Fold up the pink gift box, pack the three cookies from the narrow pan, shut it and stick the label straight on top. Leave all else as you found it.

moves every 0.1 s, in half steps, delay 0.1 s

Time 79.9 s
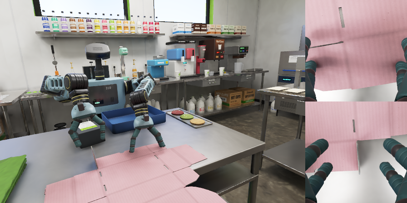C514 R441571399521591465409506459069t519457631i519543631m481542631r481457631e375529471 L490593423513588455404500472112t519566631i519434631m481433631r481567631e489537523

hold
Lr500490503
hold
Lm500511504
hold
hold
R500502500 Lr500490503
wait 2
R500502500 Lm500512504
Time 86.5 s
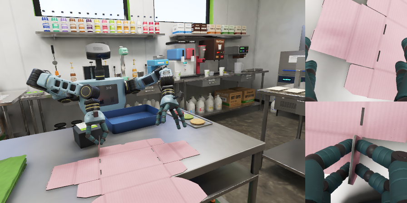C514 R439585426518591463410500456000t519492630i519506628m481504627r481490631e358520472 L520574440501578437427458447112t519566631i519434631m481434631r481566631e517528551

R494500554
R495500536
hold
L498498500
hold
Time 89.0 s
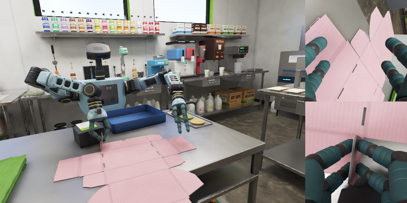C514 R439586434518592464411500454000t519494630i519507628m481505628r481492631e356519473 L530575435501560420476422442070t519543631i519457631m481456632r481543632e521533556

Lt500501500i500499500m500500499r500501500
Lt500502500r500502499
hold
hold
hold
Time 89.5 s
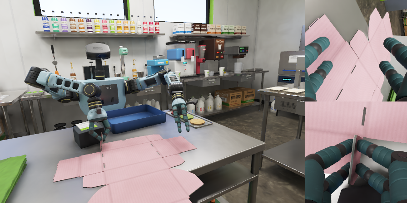C514 R439586434518592464411500454000t519494630i519507628m481505628r481492631e356519472 L530575435501559419476422442070t519543631i519458631m481457631r481543631e521533556

R500498502500494500500
R502498502500490498500
R503498504500486498500
R503498504500486500500
R503500504498486500500
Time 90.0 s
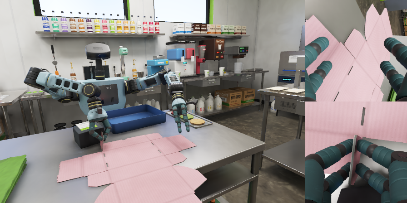C514 R439586434521592466415500448000t519494630i519507628m481505628r481492631e355520472 L530575435501559419476422442070t519543631i519457631m481457631r481543631e521533556

R503500504498486500500
R503498504500488500500
R501498504500492500500
Rt500511494i500482490m500482489r500521488
hold
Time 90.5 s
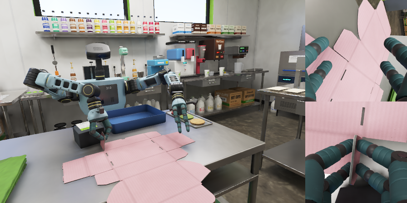C514 R440586434523591467419500442000t519493630i519507628m481505628r481492631e355520472 L530575435501559419476422442070t519543631i519457631m481457631r481543631e521533556

R498500502500498500500
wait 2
R498498500
hold
Rt500506498i500491496m500491496r500511495 L503498493499496504500
Rt500501500i500501500m500499500r500499500 L510498478494488511500
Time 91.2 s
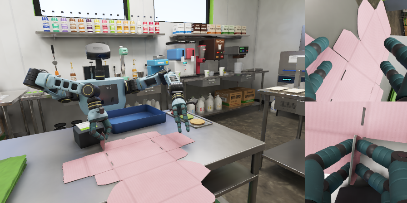C514 R440586434523592467419500441000t519493630i519507628m481505628r481491631e354520472 L530574435502559419477422442070t519543631i519457631m481457631r481543631e521533555

Rt500498500i500502500m500502500r500498500 L517498462489480516500
Rt500496500i500504500m500504500r500496500 L524498455486476521500
Rt500488500i500511501m500512501r500489500 L526496452486474521500
Rt500476500i500526502m500527502r500477499 L526496452486474521500
Rt500468501i500535503m500536503r500469500 L519496462487478517500
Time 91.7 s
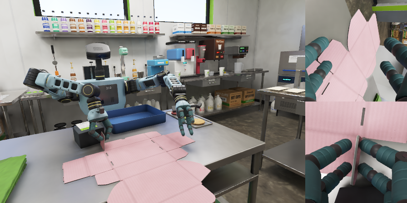C514 R440586434523592467419500441024t519479631i519519630m481517630r481479631e354520472 L535574425507553415498415447070t519543631i519457631m481457631r481543631e517536547

Rt500464501i500540502m500540502r500464500 L512496477492486510500
Rt500466500i500531501m500535501r500469501
Ri500523499m500525499r500477499 L500498500
R498484502r500486499
R498456502r500493499e501484508
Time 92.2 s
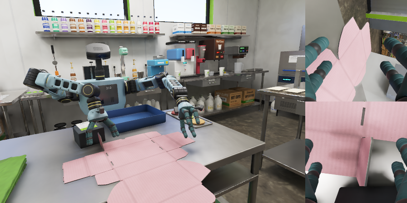C514 R440585434523592467419500441111t519435631i519564632m481564632r481437632e354520472 L537574422510550414505413450070t519543631i519457631m481457631r481543631e515537544

R504434497e506480511
R512428490e518482511
R531440472500502500500 Le495498495
R555458449502504502500
R578476428502508502500
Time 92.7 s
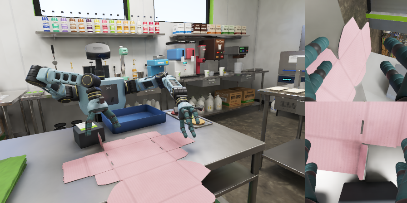C514 R445572430523592468419500442111t519434631i519566631m481566631r481434631e360518473 L537574422510550414505413450070t519543631i519457631m481457631r481543631e515537544

R592486416505508503500
R580502428502506502500
R549522458500504500500
R519538484
R502546498 L493496503500500500500
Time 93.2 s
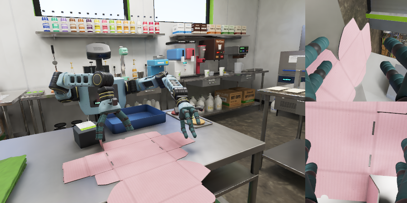C514 R459574417520593469416500445111t519434631i519566631m481566631r481434631e383527475 L537574422510550414505413450070t519543631i519457631m481457631r481543631e515536544

R496548501 L494496503
R496548501
R496538501
R496524503
R496510503
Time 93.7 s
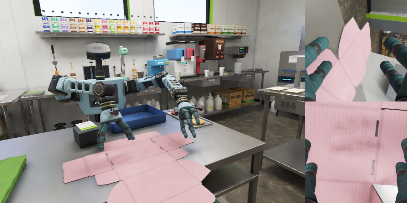C514 R459583417520593468416500446111t519434631i519566631m481566631r481434631e381530473 L537574422510550414505413450070t519543631i519457631m481457631r481543631e515536544

hold
hold
hold
R498528502 L496528501
R498556502 L494552501
R498570502 L494550501500500502500
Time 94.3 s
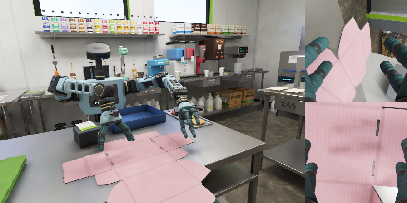C514 R459586417520593468416500445111t519434631i519566631m481566631r481434631e381532472 L537576422510550414505413450070t519543631i519457631m481457631r481543631e515538544

R496562501
R496538503 L496506503
hold
hold
hold
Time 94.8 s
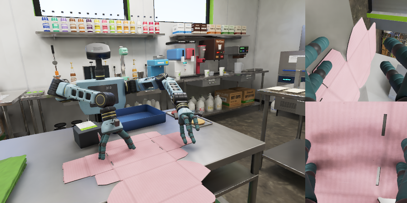C514 R459593417521592468416500446111t519434631i519566631m481567631r481433631e381534472 L537581422509550414506413450070t519543631i519457631m481457631r481543631e515540543

Rm500498501
hold
hold
Rr500502501
Rm500497501 L496500499
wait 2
Rr500503501
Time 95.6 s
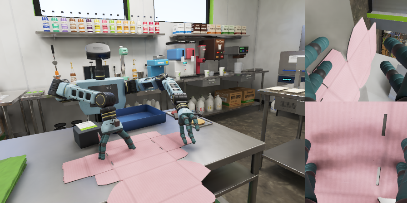C514 R459593417521593469416500446111t519434631i519566631m481567630r481433631e381534472 L536581422509550414506413450070t519543631i519457631m481457631r481543631e515540543

Rm500497501
hold
Rm500496502
L498510500
Rr500504501 L496532501
Rm500495502 L489540498
L478528492
Rr500504502 L475508488
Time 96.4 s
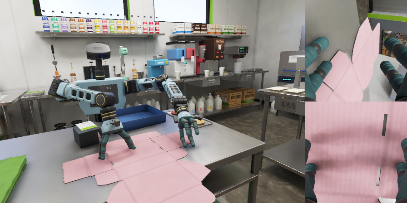C514 R459593417521593468416500446111t519434631i519566631m481568631r481433630e381534472 L535587422509550414506413450070t519543631i519457631m481457631r481543631e515542542

Rm500494502 L480488492
L487476496
L485466495500500500500
L482460493m500501501
Rm500493503r500505503 L478458490
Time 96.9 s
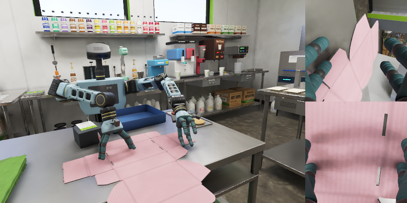C514 R459593417521593469416500446111t519434631i519566631m481568630r481433631e381534471 L533582421510550414505413450070t519543631i519457631m481456631r481543631e513538541

L473458487
Rm500492503r500505502 L468458484
L475462486
L493468495
Rm500491503 L518492509
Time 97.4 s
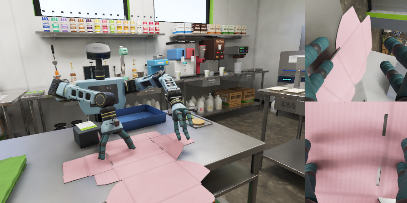C514 R459593417521593469416500446111t519434631i519566631m481567631r481433631e381534472 L529574418509550414505414450070t519543631i519457631m481458632r481543631e511534540

L541532521
L541566523
L530578517
Rr500507503 L502562502
L473538487
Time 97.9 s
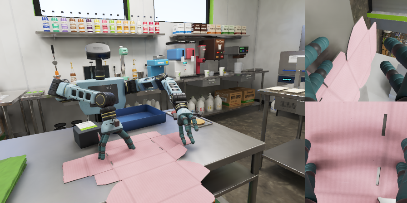C514 R459593417520593469416500446111t519434631i519566631m481567631r481433631e381534472 L536584422509550414506413450070t519543631i519457631m481458632r481543631e515541542

Rm500491504 L455506478
L457472480
Rm500490504r500507503 L462452481m500499499
Rr500507502 L461446479
Rm500490503r500508502 L454452474
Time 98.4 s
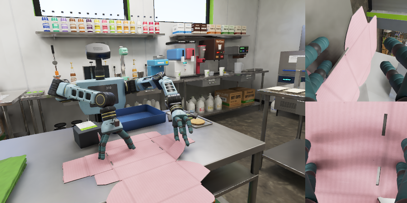C514 R459593417520593469416500446111t519434631i519566631m481567631r481433631e381534472 L528580418509550414505413450070t519543631i519457631m481456631r481543631e511536539

L446460472
Rm500489503 L439474469m500502500e470492473
L437490467e470504471
Rr500508503 L439506467m500503500e472516471
L441520468e470520469
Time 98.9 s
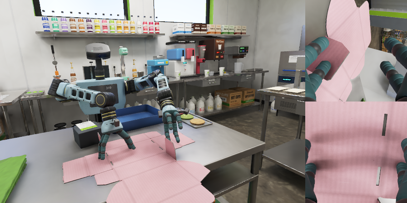C514 R459593417520593469416500446111t519434631i519566631m481567630r481433630e381534472 L516575411509550414505413450070t519543631i519457631m481456631r481543631e504534534

Rm500488504r500509504 L448530473e472522471
L457540478m500502501e475526474
L468542484e482528479
L477544488e487530484
Rr500510504 L498516500e506520499
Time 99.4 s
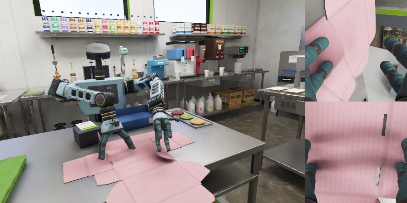C514 R459593417520593469416500446111t519434631i519566631m481567630r481433631e381534472 L507582406509550414505413450070t519543631i519457631m481459631r481543631e500539529

Rm500488505 L525468516e526500520
L557438534m500498500
Rm500487504r500511503 L581440550
Rm500487504 L576466567502504500500
L550490582508508500500
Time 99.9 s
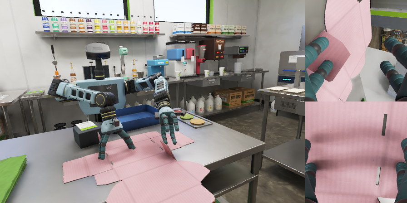C514 R459593417520593469416500446111t519434631i519566631m481567631r481433631e381534472 L518574414509550414505413450070t519543631i519457631m481458632r481543631e509537537

L517504599512514500500
L488514610516520499500
Rm500486504r500511504 L471520617518522499500
L463522619520524500500
Rr500512504 L464524621520522500500
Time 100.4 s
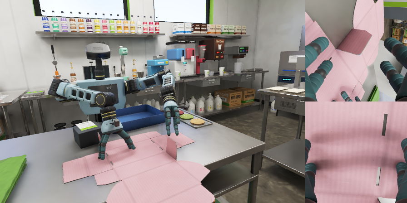C514 R459593417520593469416500446111t519434631i519566631m481567631r481433631e381534472 L518577437499559419498419441070t519543631i519457631m481458632r481543631e522533557

L464524621520524500500e532502594
L464524621520524500500
Rm500485505 L461524619520524500500
L468520598518520501500
Rr500513504 L479514559
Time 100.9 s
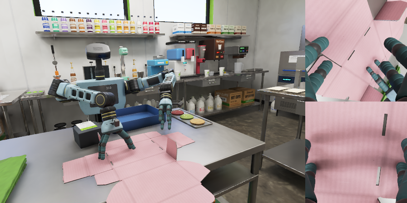C514 R459593417520593469416500446111t519434631i519566631m481567631r481433631e381535472 L511581462488568428487427433070t519543631i519457631m481458632r481543631e528535577

L490508524
Rm500484505
hold
hold
hold
hold
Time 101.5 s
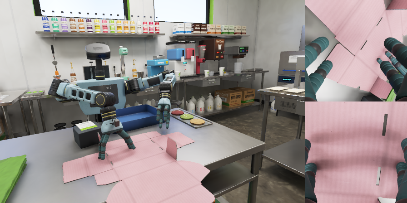C514 R459593417520593469416500446111t519434631i519566631m481567631r481433631e381535472 L510582465486571431486429431070t519543631i519457631m481458632r481543631e528536579

Rm500483505
L500502498
Rr500513505
hold
Rm500483505r500514505
Rm500483505
Rr500514504
Rm500482505 L498504498
L497522496
L493540495
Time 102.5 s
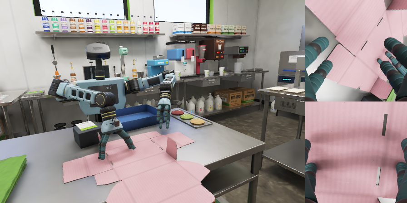C514 R459593417520593469416500446111t519434631i519566631m481567631r481433631e381535472 L510583465485571431486429431070t519543631i519457631m481458632r481543631e528536578

Rr500515504 L484538491500502500500
L475520486
L477498488
L484482493
Rm500481505 L489472494
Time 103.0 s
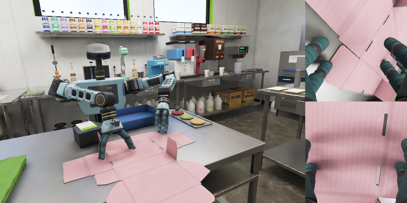C514 R459593417520593469416500446111t519434631i519566631m481567631r481434631e381535472 L507588464485571431485429431070t519543631i519457631m481455631r481543631e528537576

L487464494m500503500
L484460491
L479458488m500506500
L473458485m500507500e491474485
Rr500514505 L470458483m500509500
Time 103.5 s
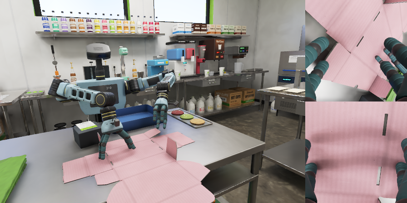C514 R459593417520593469416500446111t519434631i519566631m481566631r481434631e381535472 L505580463485571431484429431070t519543631i519457631m481452631r481543631e527534575

Rr500514505 L484464491m500509500
L504476501m500509500
L531514514m500503500
L545552524m500498500
L538574519
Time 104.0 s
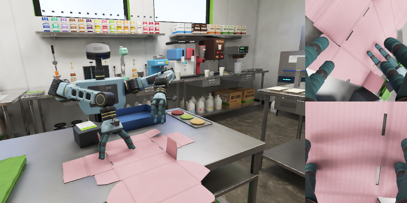C514 R459593417520593469416500446111t519434631i519566631m481565631r481433631e382534472 L505576463485571431485429431070t519543631i519457631m481461630r481543631e527534576

Rm500483505 L520574508
Rr500515505 L486550492m500498500
Rm500484505 L462524481
Rr500515504 L455488476
L461462479
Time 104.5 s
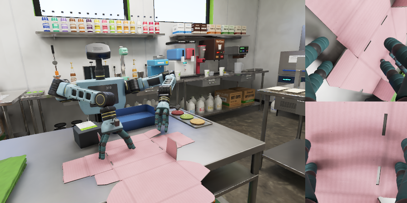C514 R459593417520593469416500446111t519434631i519566631m481565631r481434631e381534472 L505587463485570431485429431070t519543631i519457631m481457631r481543631e528536574

Rr500515504 L464448480m500500501e488468478
L457446478
L448456471
L441468468
L439484467m500502500
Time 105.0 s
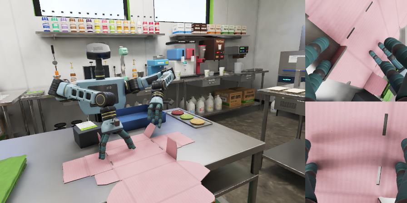C514 R459593417520593469416500446111t519434631i519566631m481566631r481434631e381534472 L496577458485571431485429431070t519543631i519457631m481455631r481543631e525530568

Rm500484504 L437498467m500503500
L439514467
L443526470m500503500
L452536474m500503500
L463540478
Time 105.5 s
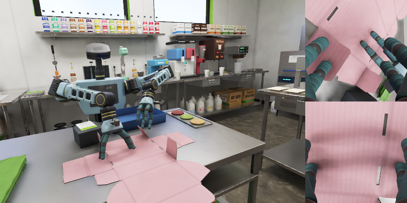C514 R459593417520593469416500446111t519434631i519566631m481566631r481434631e382534472 L484579452485571431485429431070t519543631i519457631m481457631r481543631e520527558

L475542484e484498470
L486534490e490500481
L511492506
L539448521
Rm500485505 L559438532m500499500
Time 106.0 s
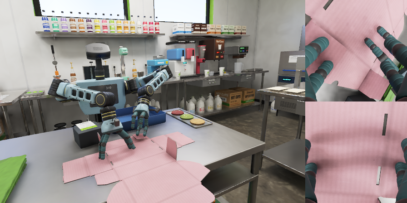C514 R459593417520593469416500446111t519434631i519566631m481565631r481434631e382534472 L481583450485571431485429431070t519543631i519457631m481459631r481543631e520527558

L564456535
L563476533m500498500
L561484531
L543492522
Rm500485504r500514504 L522496510
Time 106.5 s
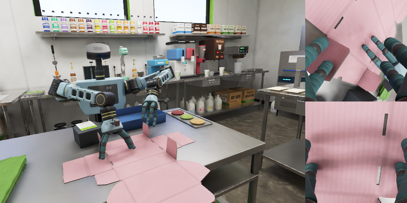C514 R459593417520593469416500446111t519434631i519566631m481566631r481434631e381534472 L495575457485570431485429431070t519543631i519457631m481458631r481543631e525530569

hold
hold
hold
Rm500486504
R498508498t500507500i500493500m500487502r500514502 L502494498501502496500t500507500i500492500m500492500r500507500
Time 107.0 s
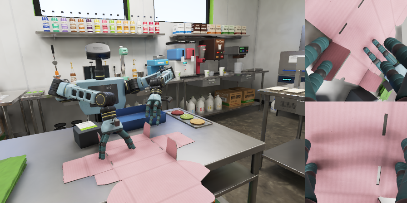C514 R459593417520593469416500446111t519434631i519566631m481566631r481434631e382534472 L497575458485570431485429431070t519543631i519457631m481457631r481543631e525530570

R493470497t500512500i500488500m500487500r500514500 L512474490506510487500t500519500i500480500m500480500r500519500
R489428496t500511499 L521454482512520477500t500518501i500479500m500480501r500519501
R484398493501504494500t500511499i500490499m500489499r500512499 L516454475515528471500t500512500i500484499m500484499r500516500
R478396492502510487500t500511500i500490500m500490500r500511500 L501466473516530466500t500507499
R470418483504518479500t500506500i500490500m500491500r500505500e467470498 L490486469514532467500
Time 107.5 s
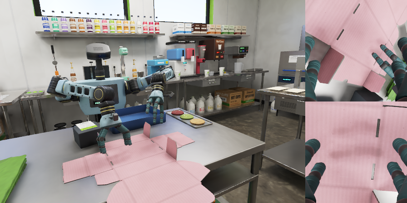C514 R458582416521593469416501447086t519450631i519552631m481551631r481450631e379529472 L500569455487577437468437429112t519563632i519435631m481436632r481564632e522527564

R464442472507524472500t500505500i500496500m500496500r500505500e454478492 L485500464516530466500
R461456467510528468500t500503500i500496500m500496500r500504500 L480508461514530467500
R461462465510530466500t500504500i500496500m500496500r500506500 L478510461514530467500
R461464467509530464500t500510499i500485499m500485499r500515499 L479510463514532467500
R463468466509530464500t500504500i500495500m500495500r500505500 L481508465516532466500
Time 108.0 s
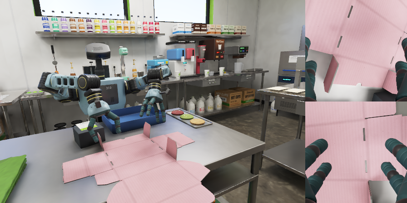C514 R451570410535588469410523464069t519458631i519543631m481543631r481458631e367525470 L497569447493586449439456434112t519566631i519433631m481434631r481566631e514524549

R470476461509530464500t500497500i500502500m500503500r500497500 L481510465516532466500
R477486455510530466500 L481510463514530467500
R485494452510530466500 L481510463514530467500
R488500449509530464500 L481510465514530467500
R492502449509530464500 L479510465514532467500
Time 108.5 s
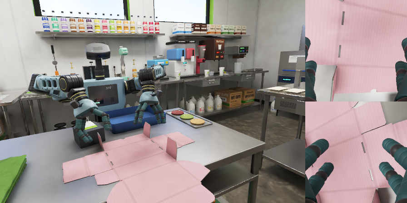C514 R446566400550580465413548486068t519457631i519542631m481542631r481458631e359528468 L493572439505592460417481447112t519566631i519433631m481434631r481566631e502525536

R492504449509530464500r500499500 L480510469513528469500
R492502449510530466500 L486508478508520478500
R492504449510530466500
R494502448507532464500
R494504448507532464500
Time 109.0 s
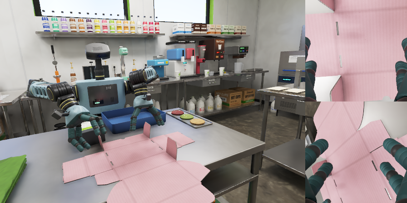C514 R444567388561568459429569509069t519457631i519542631m481543631r481457631e358534466 L491573434514593466408500461112t519566631i519433631m481434631r481566631e493526529

R494502448507530464500 L501498504500500500500
R494504448509530464500
R494504448510530466500
R495504454508530468500
R496500470504520477500
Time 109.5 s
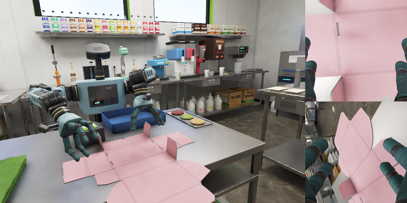C514 R443567376566554448453584528069t519457631i519542631m481543631r481457631e360540465 L491573434514593466408500461112t519566631i519433631m481434631r481566631e493526529

hold
R500498498
hold
hold
hold
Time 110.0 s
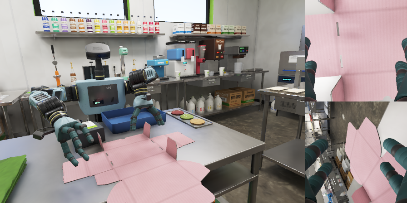C514 R443568372567550445462587532069t519457631i519542631m481543631r481457631e361541465 L491573434514593466408500461112t519566631i519433631m481434631r481566631e493526529

hold
R499498506
R501496508 L501498508
hold
hold
hold
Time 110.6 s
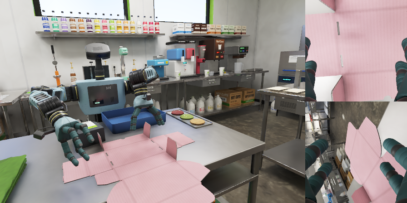C514 R444567373567550445462587532069t519457631i519542631m481543631r481457631e361541465 L491573434514593466408500461112t519566631i519433631m481434631r481566631e494526530

hold
R499526504 L500534502
R499552504 L500570502
R499574504 L500594502e509530494
R500574502 L500596502
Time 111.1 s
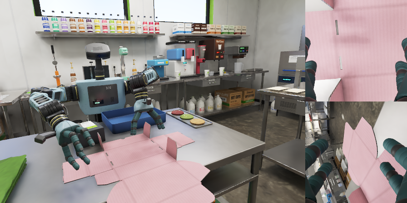C514 R444574373567550445462587532069t519457631i519542631m481543631r481457631e360544465 L491582434515593466408500461112t519566631i519433631m481434631r481566631e495529529

R499552504 L499584504
R499524504 L499566504
L499540504
hold
Lr500499500
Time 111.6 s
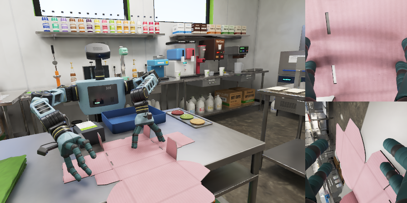C514 R443581373567550444462587531069t519457631i519542631m481543631r481457631e360547464 L491594434515593465408500461112t519566631i519433631m481433630r481567631e496533528

Lm500501501
hold
Lm500502501
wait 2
R502500502
Lm500503501
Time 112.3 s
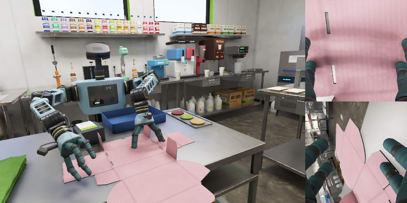C514 R443581373567550445462587532069t519457631i519542631m481543631r481457631e361547464 L491594434515593466408500461112t519566631i519433631m481433631r481567631e496533528

Lr500498501
hold
Lm500503502
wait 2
R501520504
R503538507500502500500 Lm500504501r500497501
R512538512
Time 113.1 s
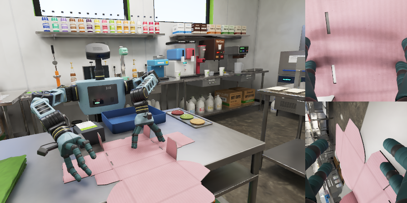C514 R443583373567550445462587532069t519457631i519542631m481543631r481457631e361549464 L491594434515593466408500461112t519566631i519433631m481433631r481567631e496533528

R521518514
R521496512
R514480510 Lm500505502
R510470508
R512464510
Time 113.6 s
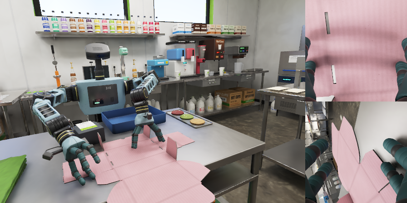C514 R446585374566550444462587532069t519457631i519542631m481544631r481457631e362548464 L491594434514593466408500461112t519566631i519433631m481432630r481566631e496533528

R516460511502500500500m500498500 Lm500506503r500497502
R521456514 Lm500507503
R528458517
R530458519m500499500
R516464511
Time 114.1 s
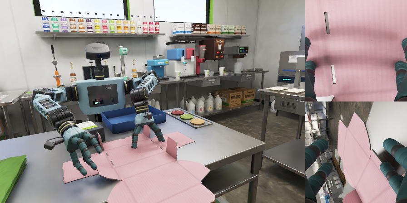C514 R449576376566550444461587532069t519457631i519542631m481542631r481457631e363543465 L491593434514593466408500461112t519566631i519433631m481432631r481566631e496533528

R498474498 Lm500508503r500497501
R470512483m500501500
R455550478
R462576481m500501500 L500514502r500496501
R480574492
